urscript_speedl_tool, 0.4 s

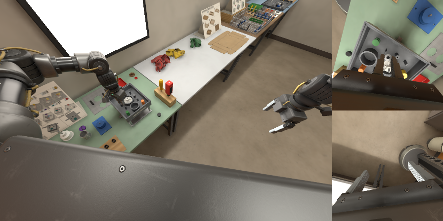R 489 468 233, 0 100 0, -21 0 -98, 110. L -291 590 418, 0 100 -1, -90 0 44, 19. Base. Camera 1596, 0 86 52, 100 0 0

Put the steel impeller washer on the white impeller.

speedl(in_tool([0.000, 0.000, 0.000, 0.00, 0.00, 0.00]), a=5) # right
rq_move(0) # right
speedl(in_tool([-0.139, 0.047, 0.021, 0.00, 0.00, 0.00]), a=5) # left
rq_move(255) # left
set_base([0.000, 0.000, 0.000])
